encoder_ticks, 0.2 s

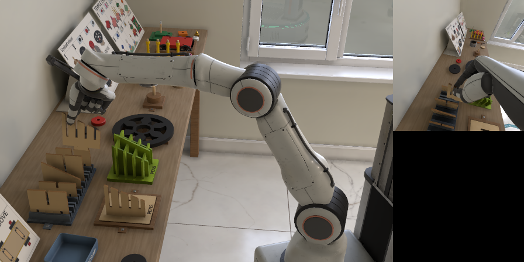R joints 35 25 72 -55 69 86, 618 -514 244, 43 -16 -89, -45 -89 -6, 0, tips 21 56 176, 24 76 178, 9 64 90, -14 61 80, -31 60 72. Torso joints 394. Base. Camera 635 891 1023, -23 -82 -52, -96 26 1
2446,2338,2862,1419,2828,3026,0,21,56,176,24,76,178,9,64,90,-14,61,80,-31,60,72,394,0,0,2048

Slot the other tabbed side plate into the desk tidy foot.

2457,2238,2998,1466,2782,3047,0,25,87,162,29,46,163,9,64,90,-14,61,79,-31,60,72,394,0,0,2048
